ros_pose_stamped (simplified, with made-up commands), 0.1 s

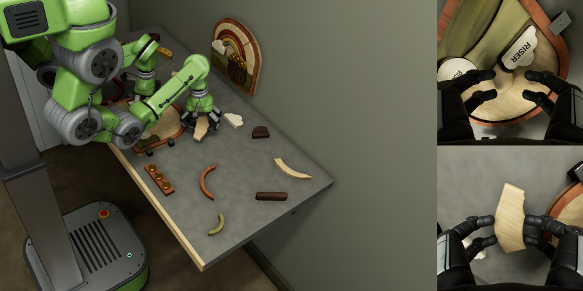R 459 -145 32, 10 -9 -99, -73 67 -13, 42, tips 18 -30 132, 18 28 131, -18 29 131, -18 -30 131. L 343 36 31, 0 0 -100, 74 67 0, 42, tips 18 29 131, 18 -29 131, -18 -28 131, -18 28 131. Base. Camera -167 -924 984, 47 51 -72, 80 -59 10
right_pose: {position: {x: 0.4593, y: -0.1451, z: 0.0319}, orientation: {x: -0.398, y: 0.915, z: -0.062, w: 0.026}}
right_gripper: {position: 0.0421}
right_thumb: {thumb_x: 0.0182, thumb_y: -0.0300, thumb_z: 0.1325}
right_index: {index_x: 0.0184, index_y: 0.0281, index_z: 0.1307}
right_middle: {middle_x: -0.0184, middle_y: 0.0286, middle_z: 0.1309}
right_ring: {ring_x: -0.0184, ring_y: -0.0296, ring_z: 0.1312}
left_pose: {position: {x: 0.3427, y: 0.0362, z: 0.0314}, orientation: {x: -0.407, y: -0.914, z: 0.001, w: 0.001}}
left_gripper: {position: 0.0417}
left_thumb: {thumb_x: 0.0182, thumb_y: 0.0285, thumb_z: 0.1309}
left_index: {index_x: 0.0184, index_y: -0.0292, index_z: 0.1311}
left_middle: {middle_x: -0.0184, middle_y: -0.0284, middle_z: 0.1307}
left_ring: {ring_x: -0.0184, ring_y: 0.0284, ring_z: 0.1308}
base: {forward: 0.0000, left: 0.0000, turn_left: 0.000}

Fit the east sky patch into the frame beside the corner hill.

right_pose: {position: {x: 0.4188, y: -0.1149, z: 0.0437}, orientation: {x: -0.314, y: 0.947, z: -0.063, w: 0.020}}
right_gripper: {position: 0.0274}
right_thumb: {thumb_x: 0.0182, thumb_y: -0.0252, thumb_z: 0.1310}
right_index: {index_x: 0.0184, index_y: 0.0204, index_z: 0.1276}
right_middle: {middle_x: -0.0184, middle_y: 0.0199, middle_z: 0.1278}
right_ring: {ring_x: -0.0184, ring_y: -0.0205, ring_z: 0.1277}
left_pose: {position: {x: 0.3839, y: 0.0575, z: 0.0389}, orientation: {x: -0.435, y: -0.900, z: 0.001, w: -0.003}}
left_gripper: {position: 0.0415}
left_thumb: {thumb_x: 0.0182, thumb_y: 0.0278, thumb_z: 0.1313}
left_index: {index_x: 0.0184, index_y: -0.0289, index_z: 0.1307}
left_middle: {middle_x: -0.0184, middle_y: -0.0289, middle_z: 0.1308}
left_ring: {ring_x: -0.0184, ring_y: 0.0276, ring_z: 0.1308}
base: {forward: 0.0002, left: 0.0000, turn_left: 0.000}
